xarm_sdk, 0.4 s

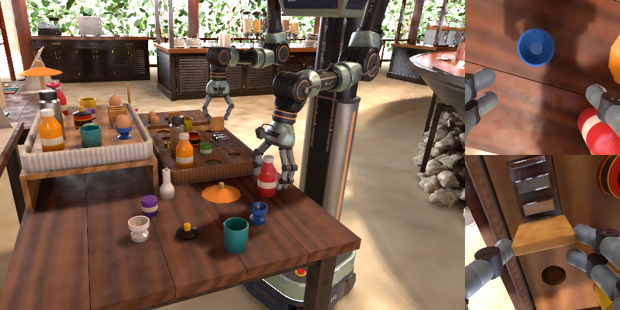R 327 -236 890, 0 0 -100, 87 -50 0, 48, tips 0 -33 145, 12 35 147, -12 29 146. L 554 259 877, 21 -3 -98, -9 -100 1, 80, tips 0 48 146, 12 -49 147, -12 -49 147. Base. Camera 1173 800 1259, -62 -69 -37, -75 66 3
right.set_servo_cartesian([327.0, -235.6, 889.6, 179.8, 0.0, 60.2])
right.set_gripper_position(324)
right.move_thumb(0.0, -33.4, 145.2)
right.move_index(11.5, 34.6, 146.8)
right.move_middle(-11.5, 28.8, 146.4)
left.set_servo_cartesian([554.0, 259.0, 876.7, 179.6, -12.3, -5.1])
left.set_gripper_position(540)
left.move_thumb(0.0, 48.2, 146.0)
left.move_index(11.5, -49.2, 147.1)
left.move_middle(-11.5, -48.7, 146.8)
base.move(0.0, 0.0, 0.0)

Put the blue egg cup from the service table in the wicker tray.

right.set_servo_cartesian([329.1, -234.3, 881.9, 179.4, -0.5, 60.2])
right.set_gripper_position(225)
right.move_thumb(0.0, -28.4, 144.4)
right.move_index(11.5, 27.8, 145.8)
right.move_middle(-11.5, 28.6, 146.3)
left.set_servo_cartesian([592.4, 263.0, 836.5, 180.0, -12.2, -5.2])
left.set_gripper_position(435)
left.move_thumb(0.0, 40.5, 145.9)
left.move_index(11.5, -39.7, 147.1)
left.move_middle(-11.5, -39.4, 146.8)
